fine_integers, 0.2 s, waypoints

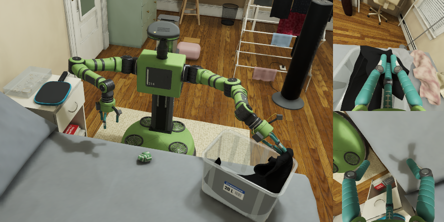R 422 -219 154, 9 0 -100, 100 2 9, 90. L 642 650 349, 39 81 -45, 65 10 75, 12. Camera 1692 280 1222, -80 -11 -58, -18 98 6
42164,-21942,15366,21588,21944,955,8999,64174,64993,34912,-12775,-22843,-16185,1220

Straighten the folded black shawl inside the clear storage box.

42151,-21956,15371,21591,21941,961,8999,64391,65223,39012,-12112,-22816,-17137,780
